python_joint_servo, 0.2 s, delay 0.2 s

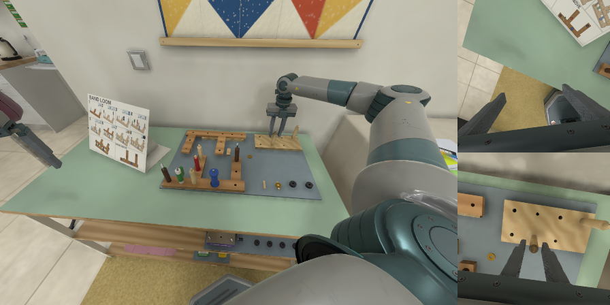R joints 97 69 -102 86 -87 85 -131, 588 -562 98, 0 0 -100, -53 -85 0, 36. L joints 108 49 -96 91 102 -97 43, 632 335 252, 0 0 -100, 0 -100 0, 128. Torso joints 653. Base. Head -28 43. Camera 126 -39 584, 64 -34 -69, -47 -88 0
right.servo_j([1.699, 1.197, -1.782, 1.494, -1.515, 1.485, -2.288])
right.gripper.move(0.036)
left.servo_j([1.890, 0.847, -1.680, 1.592, 1.785, -1.697, 0.748])
left.gripper.move(0.128)
torso.move(0.653)
base.move(0.000, 0.000, 0.000)
head.move(-0.488, 0.756)

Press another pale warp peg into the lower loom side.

right.servo_j([1.657, 1.195, -1.787, 1.492, -1.527, 1.435, -2.288])
